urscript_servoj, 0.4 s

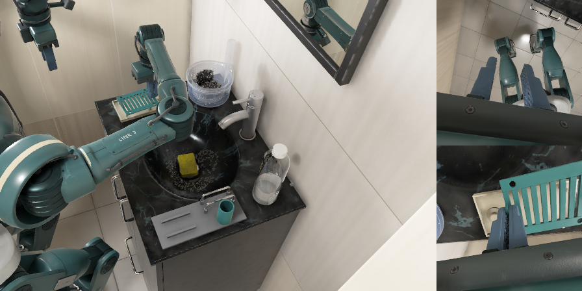R joints 89 22 -87 74 -91 93 -11, 542 -101 900, -1 0 -100, -89 45 1, 3. L joints 118 27 -84 111 -59 98 -118, 330 60 1081, 0 1 -100, -43 -90 0, 34. Torso joints 326. Base. Camera -149 -677 1758, 57 27 -78, 52 -85 9
servoj([1.5572, 0.3807, -1.5230, 1.2950, -1.5859, 1.6168, -0.1898]) # right
rq_move(248) # right
servoj([2.0627, 0.4749, -1.4593, 1.9371, -1.0357, 1.7184, -2.0562]) # left
rq_move(177) # left
set_torso([0.326])
set_base([0.000, 0.000, 0.0000])

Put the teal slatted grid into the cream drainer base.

servoj([1.5172, 0.2638, -1.5419, 1.1527, -1.6194, 1.5620, -0.1463]) # right
rq_move(255) # right
set_base([0.000, 0.000, 0.0002])
